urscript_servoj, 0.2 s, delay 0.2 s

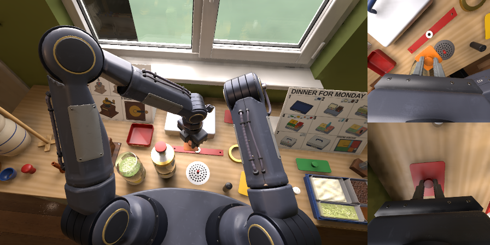R joints -18 80 -50 63 38 52 75, 607 -216 25, -1 0 -100, -99 11 1, 23. L joints -13 45 26 113 -49 49 30, 359 4 163, 0 0 -100, -70 -71 0, 23. Torso joints 577. Base. Head 5 57. Camera 44 6 798, 54 5 -84, 9 -100 0
servoj([-0.3130, 1.3876, -0.8769, 1.0980, 0.6642, 0.9148, 1.3016]) # right
rq_move(202) # right
servoj([-0.2318, 0.7888, 0.4521, 1.9758, -0.8496, 0.8585, 0.5228]) # left
rq_move(201) # left
set_torso([0.577])
set_base([0.000, 0.000, 0.0000])
set_head([0.0861, 0.9955])

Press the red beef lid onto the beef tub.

servoj([-0.3969, 1.2298, -0.9103, 1.1984, 0.6027, 0.9851, 1.2655]) # right
rq_move(255) # right
rq_move(255) # left
set_head([0.0888, 0.9947])
